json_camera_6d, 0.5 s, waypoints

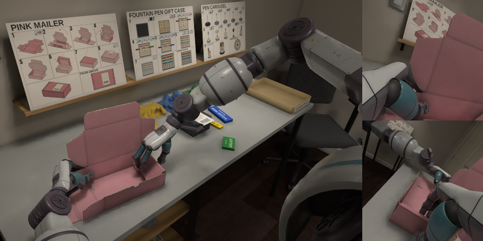R -110 167 1077, -23 87 43, -79 9 -61, 41, tips 22 30 153, 30 90 154, 6 92 154. L -326 183 1014, 39 13 91, 67 64 -38, 0, tips 23 -47 152, 32 -67 154, 6 -62 153. Base. Camera 763, 10 -85 -52
{"right": {"position": [-0.110, 0.167, 1.077], "rotation": [0.570, 0.479, -0.667, -0.788, 0.090, -0.609], "gripper": 0.041, "thumb": [0.022, 0.030, 0.153], "index": [0.030, 0.090, 0.154], "middle": [0.006, 0.092, 0.154]}, "left": {"position": [-0.326, 0.183, 1.014], "rotation": [0.632, -0.758, -0.161, 0.671, 0.639, -0.377], "gripper": 0.000, "thumb": [0.023, -0.047, 0.152], "index": [0.032, -0.067, 0.154], "middle": [0.006, -0.062, 0.153]}, "base": [0.000, 0.000, 0.000]}

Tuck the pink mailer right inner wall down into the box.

{"right": {"position": [-0.113, 0.182, 1.088], "rotation": [0.569, 0.479, -0.668, -0.820, 0.266, -0.507], "gripper": 0.034, "thumb": [0.022, 0.033, 0.153], "index": [0.030, 0.086, 0.154], "middle": [0.006, 0.089, 0.154]}, "left": {"position": [-0.326, 0.185, 1.015], "rotation": [0.642, -0.750, -0.163, 0.667, 0.650, -0.364], "gripper": 0.001, "thumb": [0.020, -0.072, 0.143], "index": [0.030, -0.051, 0.148], "middle": [0.008, -0.046, 0.143]}, "base": [0.000, 0.000, 0.000]}
